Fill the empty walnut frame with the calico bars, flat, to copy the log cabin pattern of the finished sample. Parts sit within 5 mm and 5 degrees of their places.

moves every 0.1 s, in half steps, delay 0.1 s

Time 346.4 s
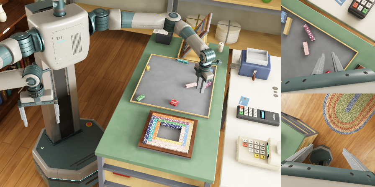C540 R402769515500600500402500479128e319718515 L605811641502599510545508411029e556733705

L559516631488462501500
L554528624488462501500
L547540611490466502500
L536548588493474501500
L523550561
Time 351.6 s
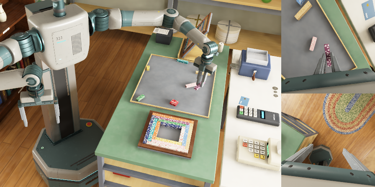C540 R402769515499600500402499479128e319718515 L603812649494600500578505438018e554733715

L406496380501484512500e510498422
L406498380501482512500
L409498380501482512500
L409496380501482512500
L409496380503484513500
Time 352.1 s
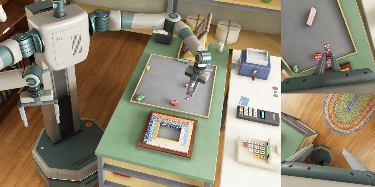C540 R402769515499600500402499479128e319719515 L585811624486599500585512448018e556733700

L408498381503484513500
L408498381503484513500
L410498382504482511500
L408498381504482511500
L408502381504482511500
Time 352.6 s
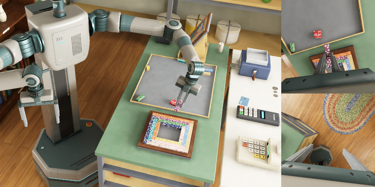C540 R402769515499600500402499479128e319719515 L567811599478597500589520459018e556735680

L410510382504484511500
L411518383504484511500
L419530394502484510500
L429540410502486510500
L448546435
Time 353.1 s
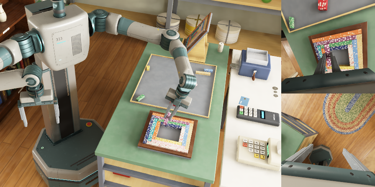C540 R402769515499600500402500479128e319719515 L550814575470595500591528470018e550739658

L465544458
L481532479
L493516492
hold
hold
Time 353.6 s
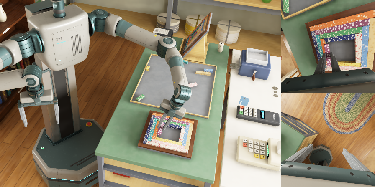C540 R402769515500600500402500479128e319719515 L542822565468595499591531474018e546744649

hold
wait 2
L502498505
L502500505
hold
L500500504
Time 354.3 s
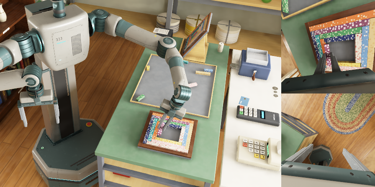C540 R402769515500600500402500479128e319719515 L543822566468595499591531474018e546744649

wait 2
L500506504
L500514504498500499500
L501516507
L502512510
L501506507503500499500
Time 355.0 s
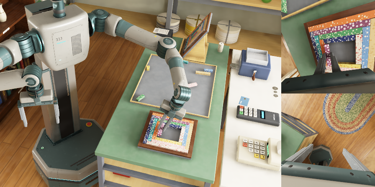C540 R402769515500600500402500479128e319719515 L543824566468595499592531474018e546745650

L500504504505500498500
L500510504511500496500
L501514503513500496500
L501514503513500496500
L501512503511500496500
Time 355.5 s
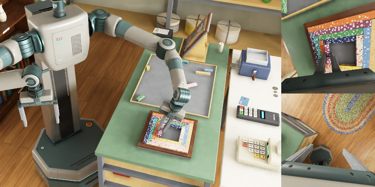C540 R402769515500600500402500479128e319719515 L543826566469595503592531475018e545746647

hold
hold
hold
hold
L500498504500500500511
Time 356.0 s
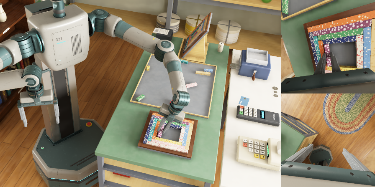C540 R402769515500600500402500479128e319719515 L543828566470595507592530477018e543746643

hold
L499498502
hold
L495496502
L486494506
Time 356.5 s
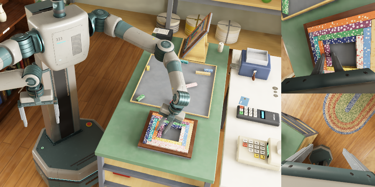C540 R402769515500600500402500479128e319719515 L543828566470595507592531477029e543746643

L483492507
hold
L495496504
L506498501
L516484504
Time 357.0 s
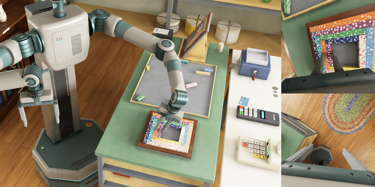C540 R402769515500600500402500479128e319719515 L541827567471595507592530477029e544746645

L522460509
L537436525498504499500
L558426545496510498500
L584430565493518496500
L601444580490528497500
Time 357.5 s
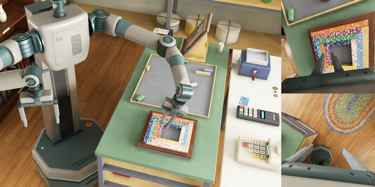C540 R402769515500600500402500479128e319719515 L548818571471596507592529474029e546741647

L609460591488534496500
L609476598488538496500
L608486604489538495500
L607492608489538495500e521488569
L603496611490538493500
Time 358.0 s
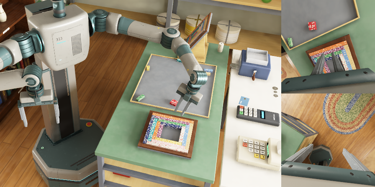C540 R402769515500600500402500479128e319719515 L570811589475597506584524451029e552737662

L601498614490538493500
L595500618490538493500
L591500620490538493500
L588498623490538493500
L581498627490538493500
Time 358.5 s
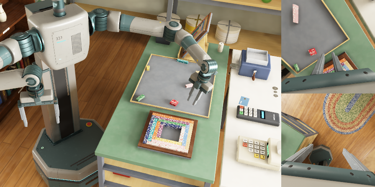C540 R402769515500600500402500479128e319718515 L589811613481598505568516429029e555735679

L578498629492538494500
L572498633492538494500
L566500635493538492500
L561500636493538492500
L555498638493540492500
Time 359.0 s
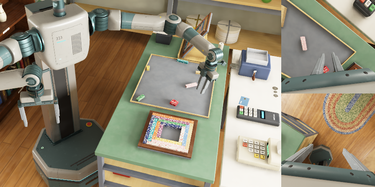C540 R402769515500600500402500479128e319718515 L605811639487599503547509412029e556734698

L552498641495540493500
L546496643495540493500
L542498642495538493500
L537498644496538491500
L532502644496538491500
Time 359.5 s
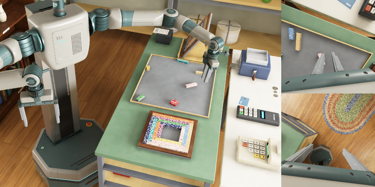C540 R402768515499600500402500479128e319718515 L615812668492600501522503402029e553734717

L527508646497540492500
L522516646497540492500
L517528639497538492500
L511540624497534492500
L507546598498526495500
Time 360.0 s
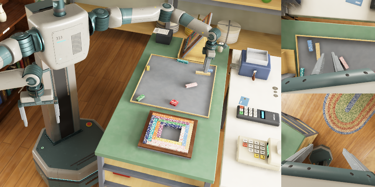C540 R402768515499600500402500479128e319718515 L620815697498600500495500400029e547734735

L504550567
L501540538
L500526518
hold
hold
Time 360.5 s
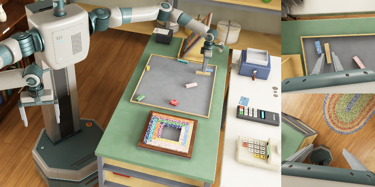C540 R402769515499600500402499479128e319718515 L621824708500600500486500401029e545735741

hold
hold
hold
L496496498
L495496497
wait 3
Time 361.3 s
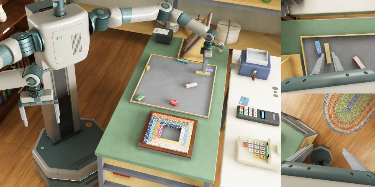C540 R402768515499600500402499479128e319718515 L620824708500600500486500401029e544735741

L497512501
L499526502
L499534502
L499530502
L497518501
